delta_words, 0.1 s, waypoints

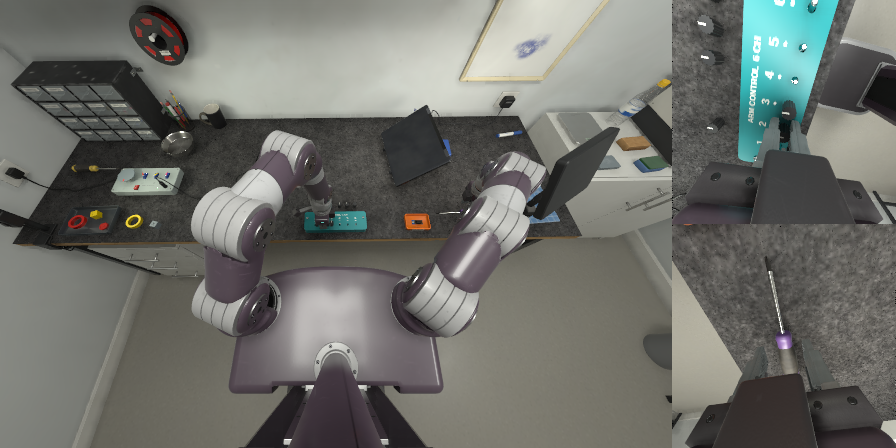R 538 798 460, 14 99 0, -1 0 100, 50. L -52 809 392, 0 100 0, 3 0 -100, 16. Base. Head 0 64. Camera 856, 0 90 43, 100 0 0

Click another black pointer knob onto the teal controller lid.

R right 0 tipaway 0 L down 1 cw 1 close 16 B500500500
